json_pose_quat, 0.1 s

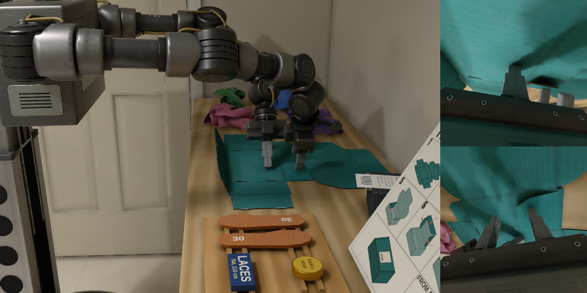R 673 -10 40, 0 42 -91, 0 -91 -42, 50. L 594 9 18, 1 -51 -86, 100 0 1, 0. Base. Camera 423 -1281 538, 3 94 -34, 100 -3 -1
{"right": {"position": [0.673, -0.010, 0.040], "rotation": [0.214, -0.977, 0.001, -0.001], "gripper": 0.050}, "left": {"position": [0.594, 0.009, 0.018], "rotation": [0.192, 0.682, 0.682, -0.183], "gripper": 0.000}, "base": [0.000, 0.000, 0.000]}

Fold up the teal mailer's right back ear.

{"right": {"position": [0.676, -0.016, 0.044], "rotation": [0.188, -0.982, 0.002, 0.000]}, "left": {"position": [0.591, 0.008, 0.001], "rotation": [0.182, 0.683, 0.684, -0.183]}}
